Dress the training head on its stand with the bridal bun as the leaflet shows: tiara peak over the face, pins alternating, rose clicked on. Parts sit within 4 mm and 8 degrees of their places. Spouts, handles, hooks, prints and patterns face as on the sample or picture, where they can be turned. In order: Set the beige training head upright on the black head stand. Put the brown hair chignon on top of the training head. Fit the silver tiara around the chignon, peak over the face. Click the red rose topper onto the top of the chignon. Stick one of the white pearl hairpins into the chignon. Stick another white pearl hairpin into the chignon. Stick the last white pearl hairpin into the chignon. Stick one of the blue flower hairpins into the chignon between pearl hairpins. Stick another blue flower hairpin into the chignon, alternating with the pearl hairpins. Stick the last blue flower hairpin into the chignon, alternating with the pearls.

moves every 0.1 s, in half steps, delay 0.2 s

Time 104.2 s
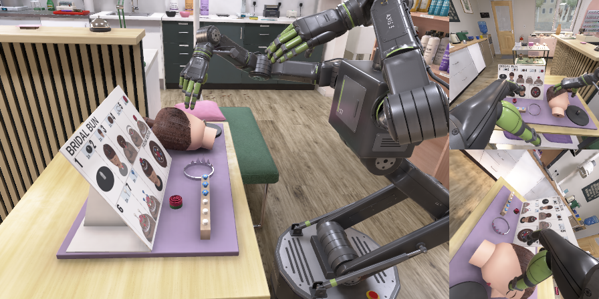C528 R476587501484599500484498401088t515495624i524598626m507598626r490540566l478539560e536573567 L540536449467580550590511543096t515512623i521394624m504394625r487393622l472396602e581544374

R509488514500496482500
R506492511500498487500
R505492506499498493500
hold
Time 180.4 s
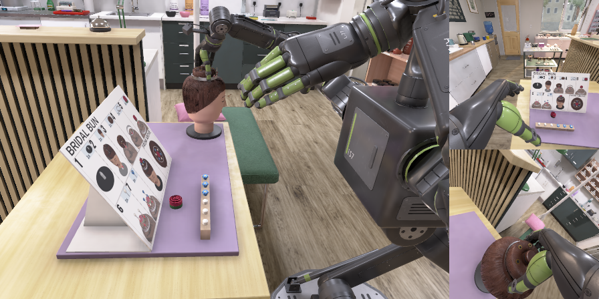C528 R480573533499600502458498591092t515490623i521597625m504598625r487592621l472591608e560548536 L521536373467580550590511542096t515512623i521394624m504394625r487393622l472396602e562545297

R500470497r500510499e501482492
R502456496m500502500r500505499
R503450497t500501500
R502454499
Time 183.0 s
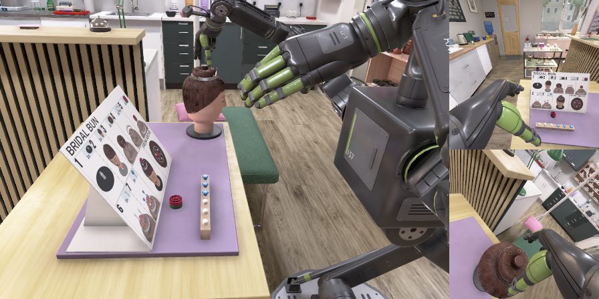C528 R481561533499600502458498591096t515490624i524603625m506604625r490540569l478539560e559542532 L521536373467580550590511542096t515512623i521394624m504394625r487393622l472396602e562545297

R474464433502498509500t500513500i500488500m500488500e475468466
R467444428503498510500t500512500i500488500m500488500
R462434425502498512500t500503500i500498500m500499500
R460436419502498512500t500507500i500497500m500498500r500500497l500501498
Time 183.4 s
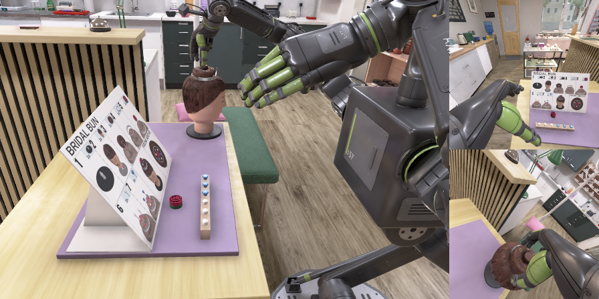C528 R477558522495600502457496590065t515507625i524586625m506587625r490540566l479539559e555539528 L521536373467580550590511542096t515512623i521394624m504394625r487393622l472396602e562545298

R463450414502498512500t500499500i500499500r500500499l500501500
R468472404499498511500t500504500i500496500m500496500r500500499l500500499e470474444
R476500401496500511500t500501500i500498500m500496500r500500502l500500501e472484453
R486526400495500509500t500504500m500499500r500500501e480490462
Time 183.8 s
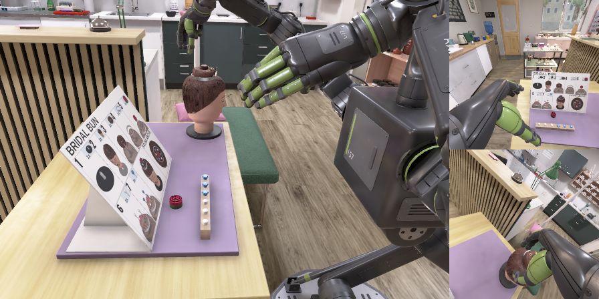C528 R468545505487599503457491590052t515514625i524581625m506582625r490540565l479539558e546530515 L521536373467580550590511542096t515512623i521394624m504394625r487393622l472396602e562545298

R495548406495502507500t500499500l500500501e486494470
R502558413495502507500t500499500m500499500e483500475
R505566418494502505500t500499500m500499500e478512479
R508572421493504504500e475518479
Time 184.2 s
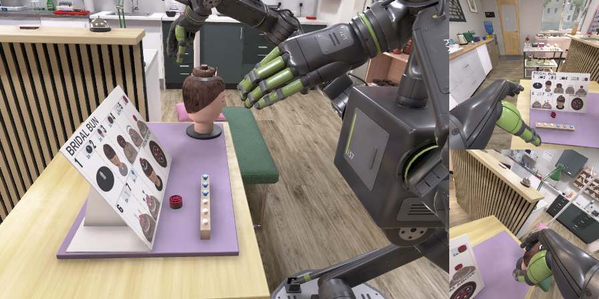C528 R464550483480598500458491590048t515516625i524579625m506580625r490540566l478539559e542528506 L521536373467580550590511542096t515512623i521394624m504394625r487393622l472396602e562545297

R510576424494504502500e471520477
R510576427494504502500e471520474
R510578427494502502500
R513578427494502502500
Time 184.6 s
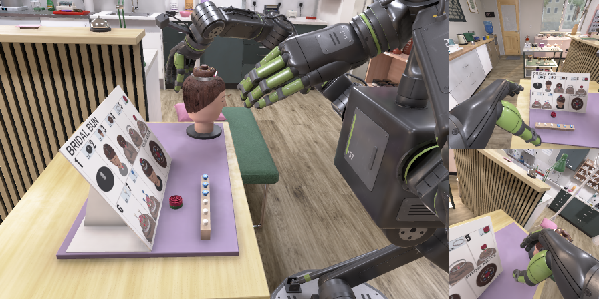C528 R465566466477597497460493592049t515515625i524579625m506579625r490540566l478539559e536531501 L521536373467580550590511542096t515512623i521394624m504394625r487393622l472396602e562545297

R514578429494504502500
R513578430494504502500
R513578430494504502500e471528452
R513578430495504504500e471530446
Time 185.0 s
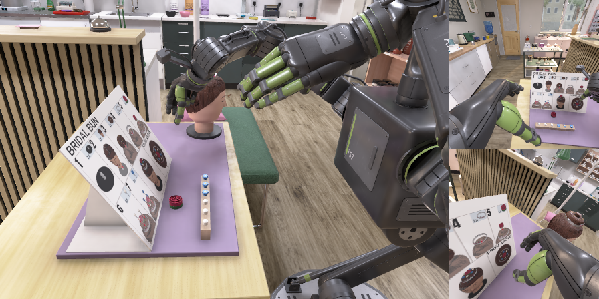C528 R467584450475597494463496593049t515515625i524579625m506579625r490540566l478539559e529537494 L521536373467580550590511542096t515512623i521394624m504394625r487393622l472396602e562545297

R514578429497504503500e472534440
R513578427496504501500e474538436
R511572429494504502500
R510562433
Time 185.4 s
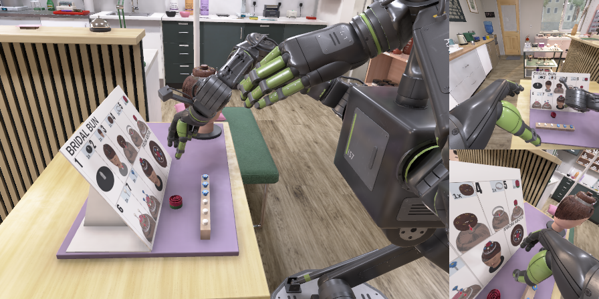C528 R470601434473596492466499594049t515515625i524579625m506579625r490540566l478539559e523543482 L521536373467580550590511542096t515512623i521394624m504394625r487393622l472396602e562545297

R507548445498502501500
R505532462500502503500
R504516479
R502504493498500501500
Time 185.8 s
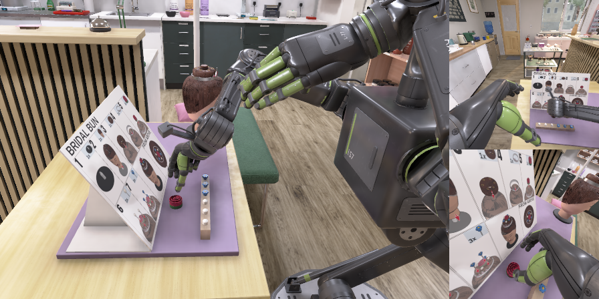C528 R471615419472596490468500595049t515515625i524579625m506579625r490540566l478539559e519552468 L521536373467580550590510542096t515512623i521394624m504394625r487393622l472396602e562545297

hold
hold
hold
hold
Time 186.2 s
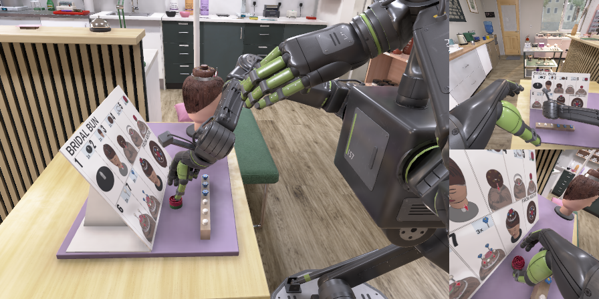C528 R472618416471595490469500595049t515515625i524579625m506579625r490540566l478539559e518554466 L521536373467580550590511542096t515512623i521394624m504394625r487393622l472396602e562545297

hold
R501496504
hold
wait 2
R503512500
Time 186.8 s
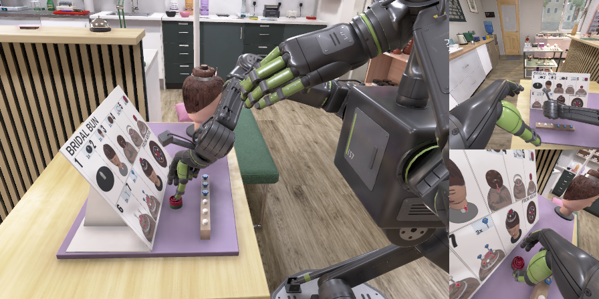C528 R472618416471595490469500595049t515515625i524579625m506579625r490540566l478539559e518554466 L521536373467580550590511542096t515512623i521394624m504394625r487393622l472396602e562545297

R503524500
R501530502
R501528502
R501524502500500500500e499508493
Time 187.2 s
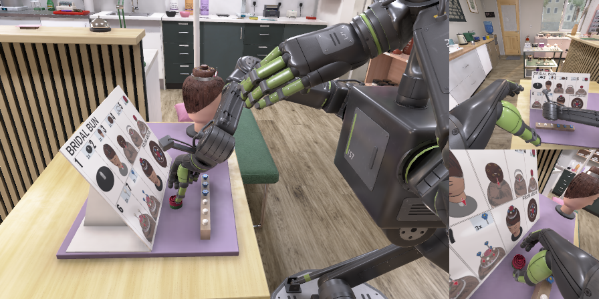C528 R472621416471595490469501595049t515515625i524579625m506579625r490540566l478539559e518555466 L521536373467580550590511542096t515512623i521394624m504394625r487393622l472396602e562545297

R501518502
R501508502
hold
hold
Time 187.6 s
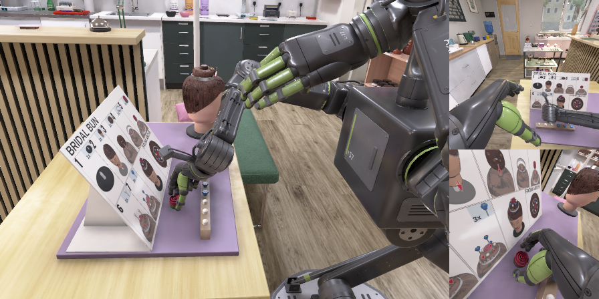C528 R472626416471595490469501595049t515515625i524579625m506579625r490540566l478539559e518558465 L521536373467580550590510542096t515512623i521394624m504394625r487393622l472396602e562545298

hold
Rt500505500i500495500m500495500
hold
Rt500505500i500495500m500495500
Rt500504500i500495500m500495500
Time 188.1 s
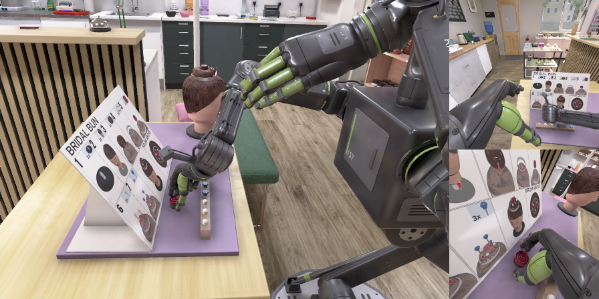C528 R472626416471595490469501595045t515517625i524577625m506577625r490540566l478539559e517558465 L521536373467580550590511542096t515512623i521394624m504394625r487393622l472396602e561545298

Rt500504500i500495500m500495500
Rt500504500i500495500m500495500
Rt500505500i500495500m500495500
Rt500505500i500495500m500495500
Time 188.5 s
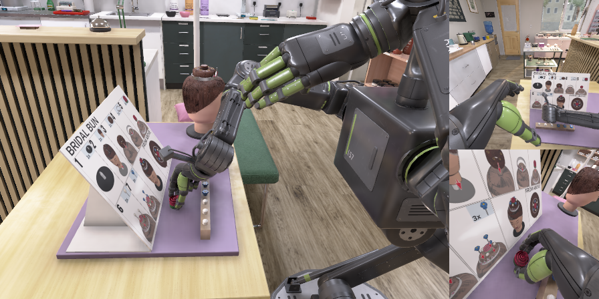C528 R472626416471595490469501595034t515522625i524570625m506570625r490540566l478539559e517558465 L521536373467580550590511542096t515512623i521394624m504394625r487393622l472396602e561545298

Rt500501500i500499500m501500500
Rt500511497i499495498m500496498r500500499l501500499
Rt502522493i499491497m500491496r500500497l501500497
Rt503529490i498486496m499487495
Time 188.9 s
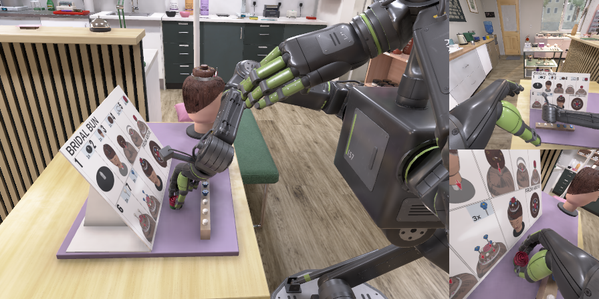C528 R472626416471595490469501595030t515523625i524568626m506568626r490540566l478539559e517558465 L521536373467580550590511542096t515512623i521394624m504394625r487393622l472396602e561545298

Rm499487495r500500497
Ri498485496m499485495r500500497l501500498
Rl501501498
Rt502526491r500500497l500500498
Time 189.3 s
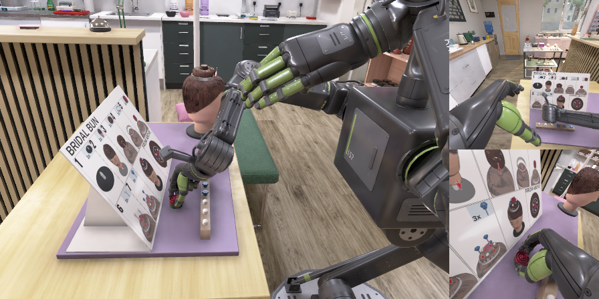C528 R472626416471595490469501595026t515526624i524567625m506568625r490540563l479539556e517558465 L521536373467580550590511542096t515512623i521394624m504394625r487393622l472396602e562545298

Rm500486494r500500497l500500498
hold
Rr500501497l500501498
hold
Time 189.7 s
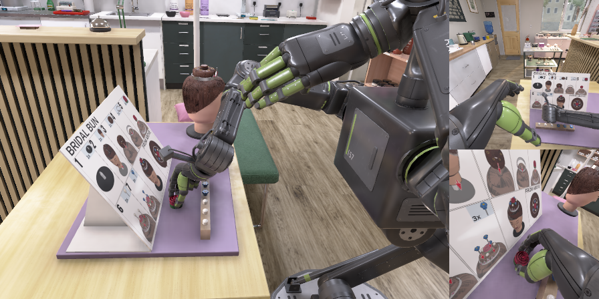C528 R472626416471595490469500595026t515526624i524567625m506567625r490540559l479540554e517558465 L521536373467580550590511542096t515512623i521394624m504394625r487393622l472396602e561545298

R503490500
R503480500r500501499l500501499
R502466506
R503454513
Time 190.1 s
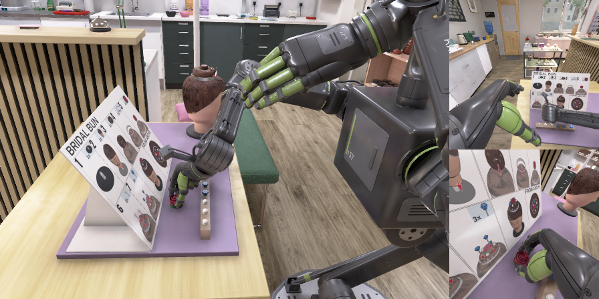C528 R472625416471595490469500595026t515526624i524566625m506567625r490541557l479541552e518558465 L521536373467580550590510542096t515512623i521394624m504394625r487393622l472396602e561545298

R503442526r499501499l500501499
R504434540
R504428556e516454554
R507426569e520452566
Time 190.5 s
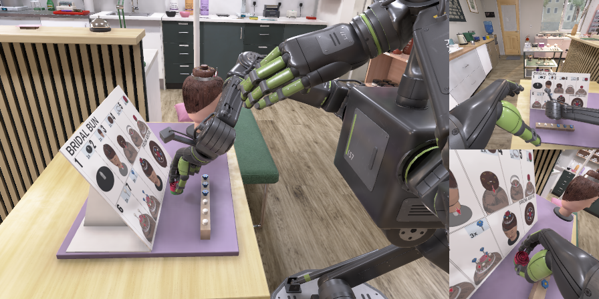C528 R472615420471595490469500595026t515526624i524566625m506567625r490542556l478542551e519553468 L521536373467580550590510542096t515512623i521394624m504394625r487393622l472396602e562545298

R509428578e525458572
R509430581e529464574
R509434583e532470574
R507434585e541462570
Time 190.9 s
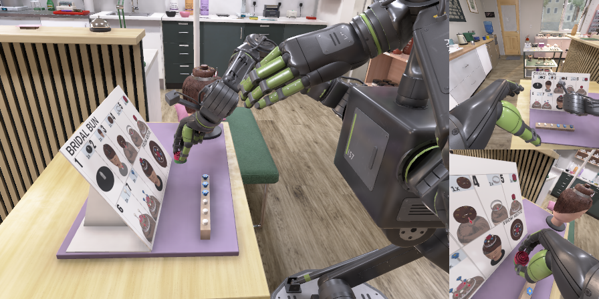C528 R473600435471595490469501595026t515526624i524566625m506567625r490542556l478542551e523543482 L521536373467580550590511542096t515512623i521394624m504394625r487393622l472396602e562545297

R507436585e548456562
R510438585e550466565
R511438586
R511442589
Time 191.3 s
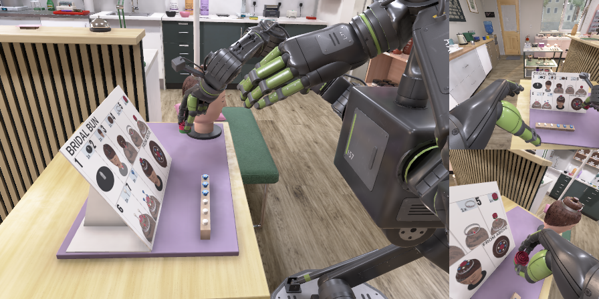C528 R475586453471595490468501595026t515526624i524566625m506567625r490542556l478542551e532535498 L521536373467580550590510542096t515512623i521394624m504394625r487393622l472396602e562545297

R509442590
R509444590
R509444590e547500552
R509446590e548500546
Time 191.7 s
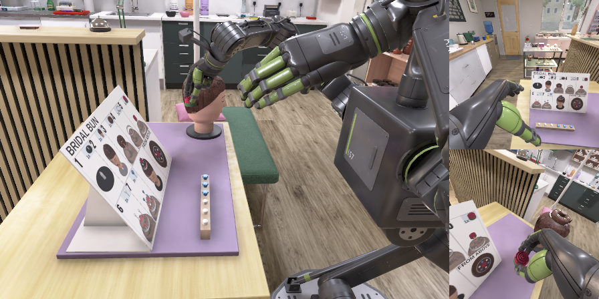C528 R476573472471595489468501595026t515526624i524566625m506567625r490542556l478542551e542533513 L521536373467580550590511542096t515512623i521394624m504394625r487393622l472396602e562545297

R509450593e547506545
R510456595e543512543
R512460596e540516540
R510464598e538518536
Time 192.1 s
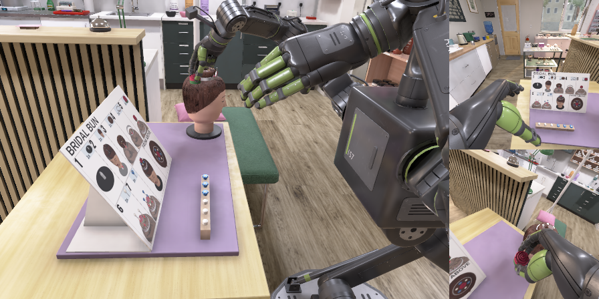C528 R478562492471595489468501595026t515526624i524566625m506567625r490542556l478542551e553534523 L521536373467580550590511542096t515512623i521394624m504394625r487393622l472396602e562545297

R510472600e536522535
R511480602e535524533
R512490596e532528530
R511500586e529528526
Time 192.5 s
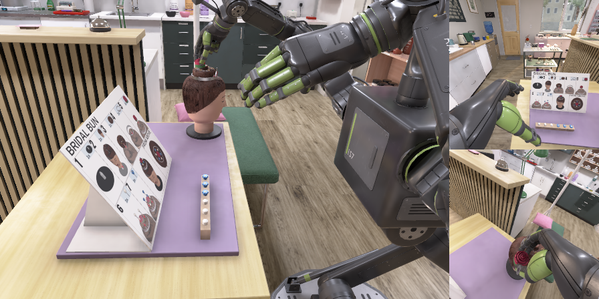C528 R480556514471595489468501595026t515526624i524566625m506567625r490542556l478542551e561538532 L521536373467580550590511542096t515512623i521394624m504394625r487393622l472396602e562545297

R507506569
R504506546
R505504525
R502500509
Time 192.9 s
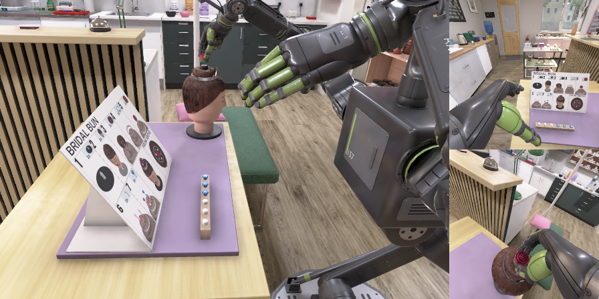C528 R482556532471595489468501595026t515526624i524566625m506567625r490542556l478542551e567544538 L521536373467580550590511542096t515512623i521394624m504394625r487393622l472396602e562545297

hold
hold
hold
hold
R500498497
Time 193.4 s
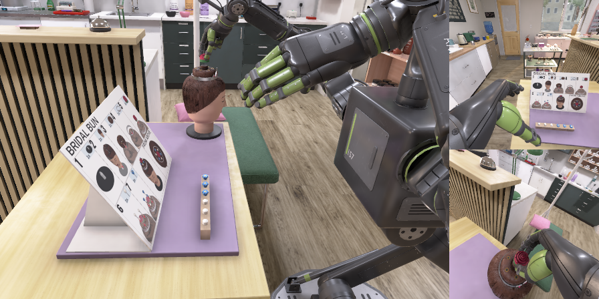C528 R482557534471595490468500595026t515526624i524566625m506567625r490542556l478542551e568545539 L521536373467580550590511542096t515512623i521394624m504394625r487393622l472396602e562545297

R501498494
R501498494
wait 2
Rt503531488i497483494m500484493r500501500
R500502497t504537485i497480493m500481492
R500506497t504537484i497479492m500481491
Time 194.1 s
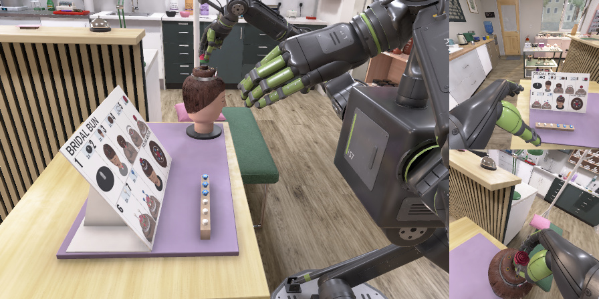C528 R482557533471595490468500595026t515526624i524566625m506567625r490542556l478542551e568545539 L521536373467580550590511542096t515512623i521394624m504394625r487393622l472396602e562545297

R500510497t504538484
R500510497
R502508499
R502508499
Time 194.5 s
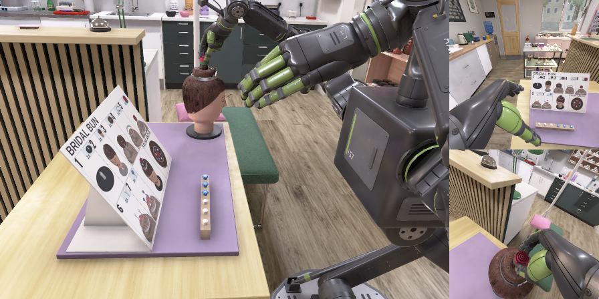C528 R482559533471595490468500595025t515526624i524566625m507567625r490543556l478542551e568546539 L521536373467580550590511542096t515512623i521394624m504394625r487393622l472396602e562545297

R502508499
R502508499
R500510497
R500510497
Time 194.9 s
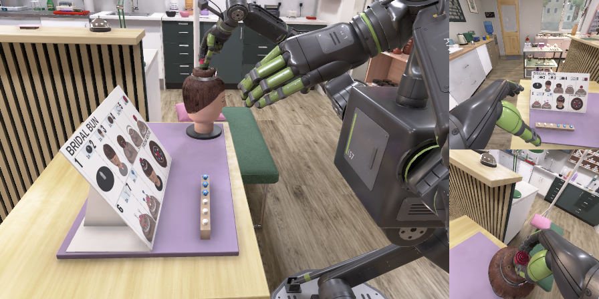C528 R482561533471595490468500595025t515526624i524566625m507567625r490543556l478542551e569547539 L521536373467580550590511542096t515512623i521394624m504394625r487393622l472396602e562545297

R502510499
R502514499
R500518497t506538484
R499522498
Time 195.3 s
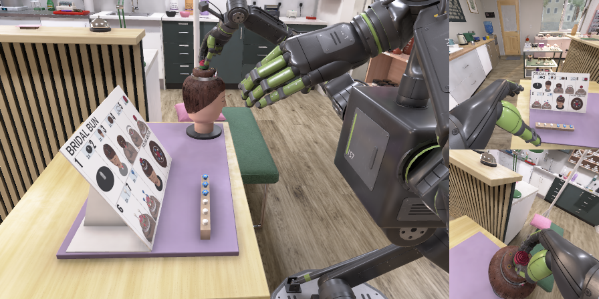C528 R482562533470595490468500595025t515526624i525566625m507567625r490543556l478542551e569548540 L521536373467580550590511542096t515512623i521394624m504394625r487393622l472396602e562545297

R500526500
R498530501t504539483i496481494m498482493
R497532500
R499536498
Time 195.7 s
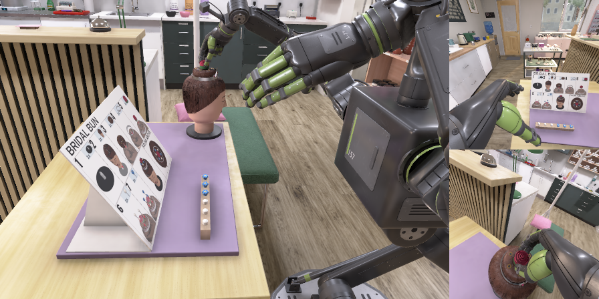C528 R482563533469595490468499595025t517526624i525566625m507567624r490543556l478542551e569549540 L522536373467580550590511542096t515512623i521394624m504394625r487393622l472396602e562545297

R498538501
R498542501
R498540501
R498544501
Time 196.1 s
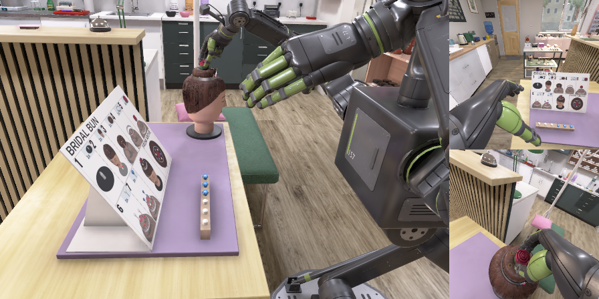C528 R482564533468594491468499595025t518527624i524567626m505567624r490543556l478542551e570550541 L522536373467580550590511542096t515512623i521394624m504394625r487393622l472396602e562545297

R497548503
R495504504500500500500
hold
hold
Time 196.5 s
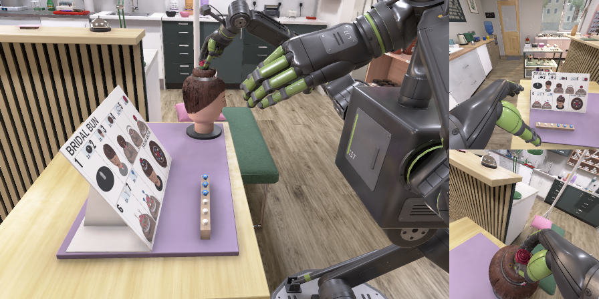C528 R482564533467594491468497595025t518527624i524567626m505567624r490543556l478542551e570551541 L522536373467580550590511542096t515512623i521394624m504394625r487393622l472396602e562545297

R500506500
hold
hold
hold
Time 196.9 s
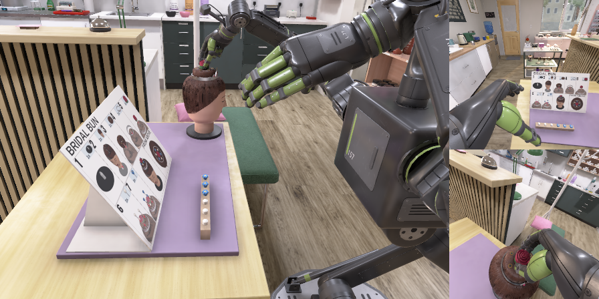C528 R482564533467594491468497595025t518527624i524567626m505567624r490543556l478542551e570551541 L521536373467580550590511542096t515512623i521394624m504394625r487393622l472396602e562545297

R498504501
R498502501
hold
R497502500499500498500
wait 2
R500498500
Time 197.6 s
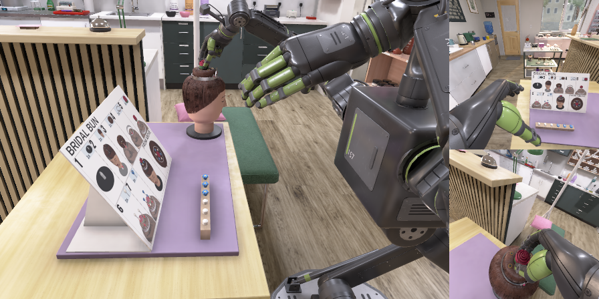C528 R482564533467594491468498595025t518527624i524567626m505567624r490543556l478542551e570550541 L521536373467580550590511542096t515512623i521394624m504394625r487393622l472396602e562545297

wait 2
R499500498
Rt502533487i498483494m501484494
Rt500514496i499493498m501493498
R500502500t500499500i500501500m500501500
Rt500498500i499503500m499503500
Rt500496500i500505500m499505500
Rt499490500i500512500m500513501r500500503l500498503
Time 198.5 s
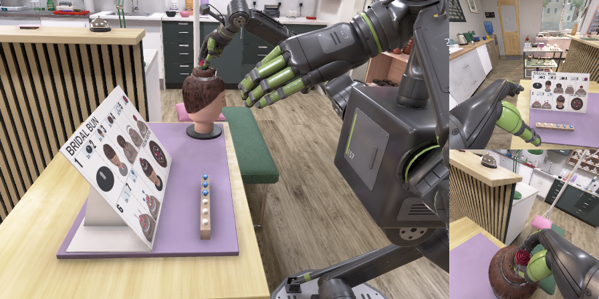C528 R482564533468594491468498595028t518524624i524567626m505568624r490543556l478542551e570550541 L521536373467580550590511542096t515512623i521394624m504394625r487393622l472396602e562545297

Rt498489500i500509500m501515501r500499504l500499503
R500500500t498493500m502515501r500498507l500499503
Rt498499500m502511501l501499505
Rr500500504
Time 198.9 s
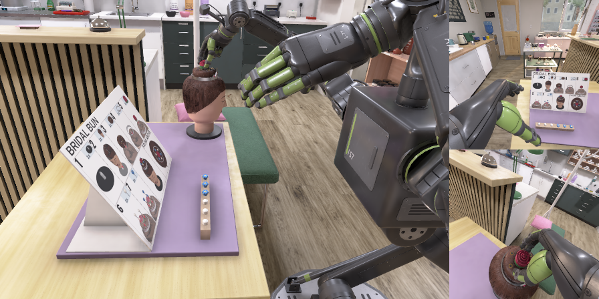C528 R482564533468594491468498595049t517515624i524578626m505579625r490542559l478541553e570550541 L521536373467580550590511542096t515512623i521394624m504394625r487393622l472396602e562545297

Rt499502500m501504501r500500502l501499504
Rm500500501r500500502l501499503
Rm500492500l500500501
Rm499491500l500500501
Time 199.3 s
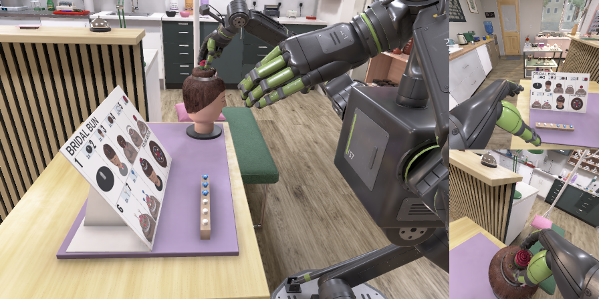C528 R482564533468594491468498595052t515515624i524578626m507587626r490541564l479540558e570550541 L521536373467580550590511542096t515512623i521394624m504394625r487393622l472396602e562545297

R500496497t500501500i500499500m499499499r500499501
R500486497t500507499i499496499m499499499r500499500l501500500
R500474497r500500498l501500498
R500468497t500508499i499496499m500497499
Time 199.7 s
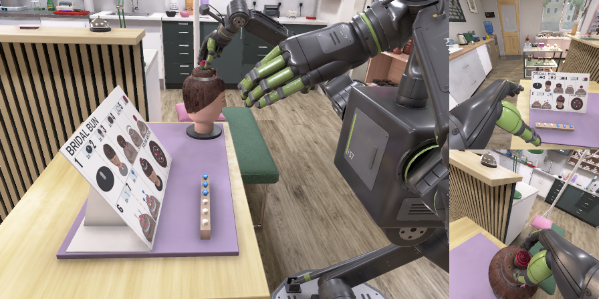C528 R481564533468594491468498595049t515516624i524578626m506582625r490540566l478539559e570550541 L521536373467580550590511542096t515512623i521394624m504394625r487393622l472396602e562545297

R502470499t500496501i500503501m500496501r500500501l500500501
R502480499t500494501
Rm500498501
hold
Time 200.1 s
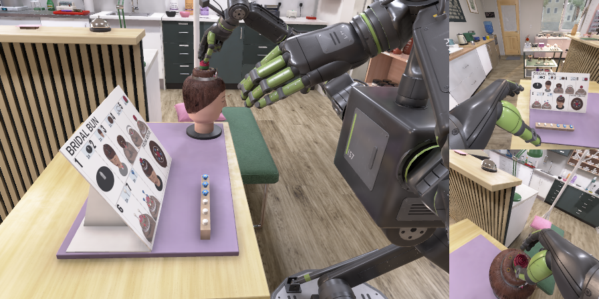C528 R481558533468594491468498595042t515521624i523576625m506579625r490540565l479539558e569548540 L521536373467580550590511542096t515512623i521394624m504394625r487393622l472396602e562545297

hold
Rt500499500i500501500
Rt500494501i499506501m500491496
Rt500485501i496516501m499474481
Rt500477500i495521500m499470466
Rt500477498i494521497m500476455
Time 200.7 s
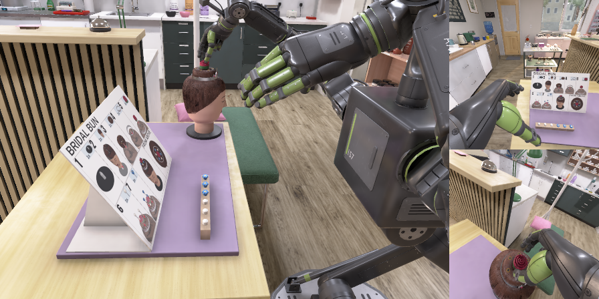C528 R481558533468594491468498595049t515513625i523581626m506573624r490540566l479539560e568548540 L521536373467580550590511542096t515512623i521394624m504394625r487393622l472396602e562545297

Ri495513496m501489470
Ri497506498m501497483
Rm501499494
Rm500500497
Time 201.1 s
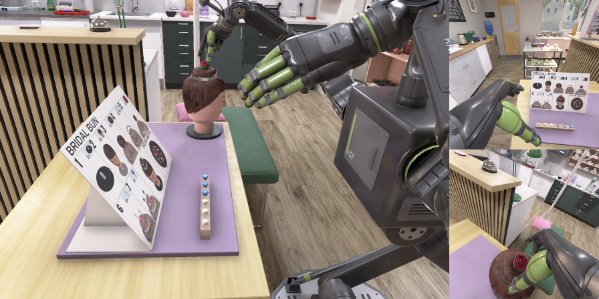C528 R481558533468594491468498595069t515489623i516603625m506544579r490540566l479539560e568548540 L521536373467580550590511542096t515512623i521394624m504394625r487393622l472396602e562545297

hold
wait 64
R502486496t500512501i499492501
R501476492500498500500t500516501i499488501
R503478475502494499500t500515501i500488501
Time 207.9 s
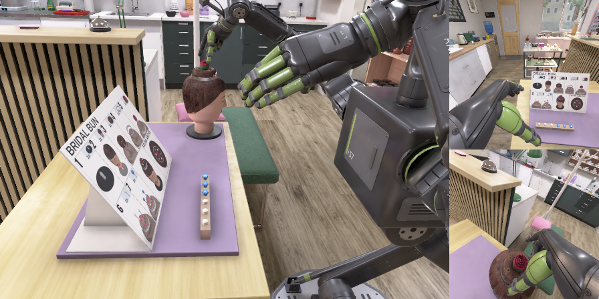C528 R481558533468594491468498595071t515488623i516605624m506543575r490540566l479539560e568548540 L521536373467580550590511542096t515512623i521394624m504394625r487393622l472396602e562545297

R505486455502490499500t500512500i500493499
R504498432502484496500t500513500i500492499
R506508415502480496500t500514500i500489500e492486491
R507518404502478496500t500512500i500488500e491484489
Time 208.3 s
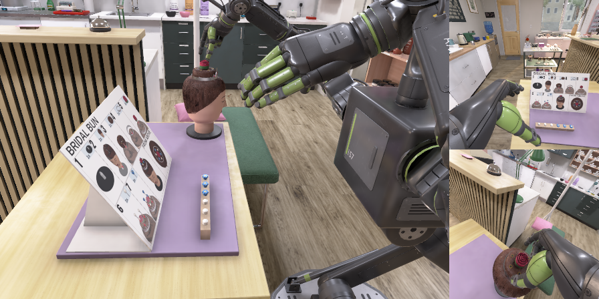C528 R482554528469594490464498593047t515505624i515591626m506543575r490540566l479539560e567545538 L521536373467580550590511542096t515512623i521394624m504394625r487393622l472396602e562545297

R507524398502476496500t500510500i500488500e486488489
R507532398503476495500t500508500i500488500e480488485
R506534400502476496500t500508500i500488500
R506536400502476496500i500491500
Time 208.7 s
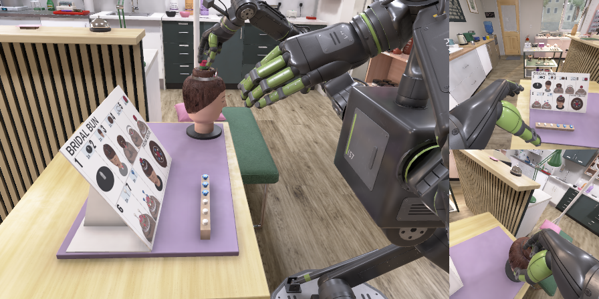C528 R483558508474596487450498586026t515520624i515578625m506543575r490540566l479539560e565543536 L521536373467580550590511542096t515512623i521394624m504394625r487393622l472396602e562545297

R507538401502478496500t501509498i501490498m500500499r500500499l500500499
R507540401502478496500t500503500i500495500m501500500r500501500l500499500e467484473
R508540403502478496500t501507498i501492498m500500499r500500499l500500499e466482468
R508542403502480496500t502519494i503480493m500500497r500500498l500500498e462484464
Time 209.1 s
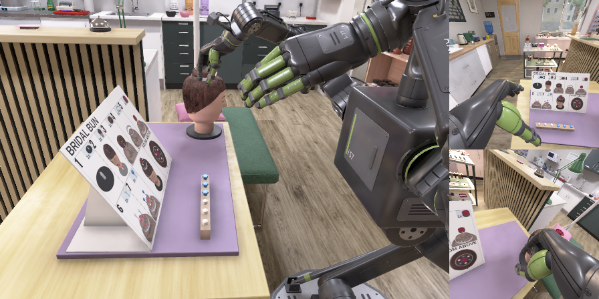C528 R485566487479597485435497576012t515528624i515566625m506543574r490540566l479539560e559540532 L521536373467580550590511542096t515512623i521394624m504394625r487393622l472396602e562545297

R508544403502480496500t500505499i500495499m499500500r500499500l501500500e459486459
R507544404502480496500t501513496i502488496m500500498r500500498l501500499e455488454
R507544404503480497500t499490503i498511504m500500502r500500502l500500502e454488450
R508546406502480499500t499491503l500500501e453492443
